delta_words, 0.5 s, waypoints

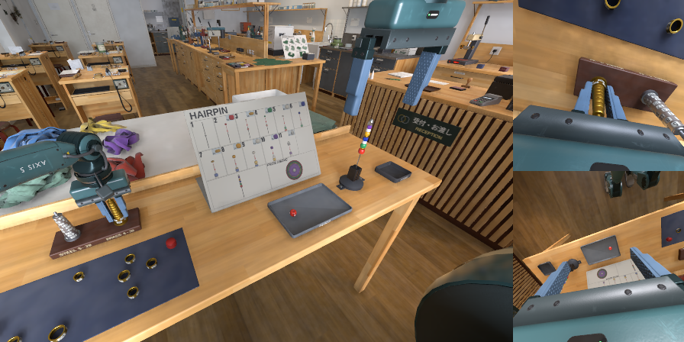R 195 105 329, 0 100 0, -93 0 -36, 110. L -375 432 400, -1 100 1, -87 0 -49, 25. Base. Camera 476, 0 59 81, 100 0 0

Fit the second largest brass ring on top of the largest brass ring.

R right 0 L up 1 tipaway 0 open 15 B500500500
